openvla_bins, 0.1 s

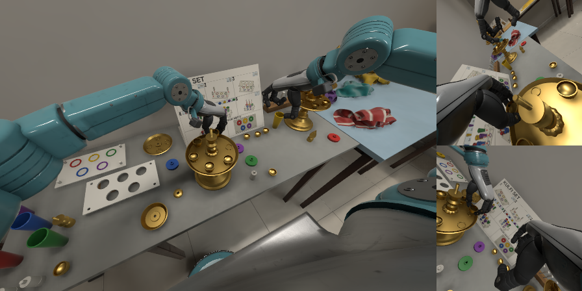R 180 -103 453, 0 65 76, -59 -62 52, 34, tips 15 13 110, 15 81 111, 6 43 75. L -13 -47 509, 0 65 76, -76 49 -42, 23, tips 15 -28 124, 24 -66 125, 6 -65 125. Base. Head -24 50. Camera 531, 0 -65 -76

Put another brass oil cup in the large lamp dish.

128 128 128 128 128 128 91 128 128 128 128 128 128 128 128 128 128 129 130 128 128 128 21 128 128 128 128 128 128 128 128 128 128 128 128 128 128
